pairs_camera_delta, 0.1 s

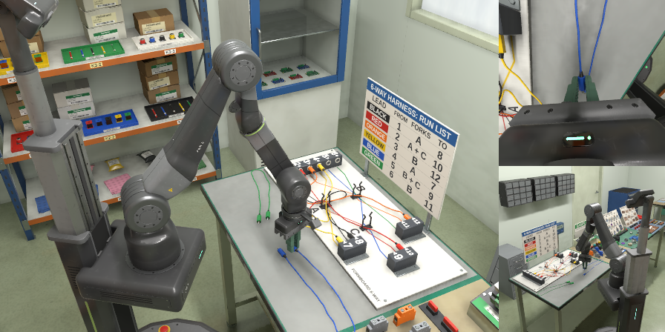R 131 238 1411, 4 83 56, -73 41 -55, 13. Base. Camera 1054, -4 -82 -56

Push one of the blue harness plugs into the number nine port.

position x=-11 y=-47 z=+16 rotation rx=+0.7 ry=+14.3 rz=+9.9 grip=-13 | base forward=+0 left=+0 turn_left=+0.0
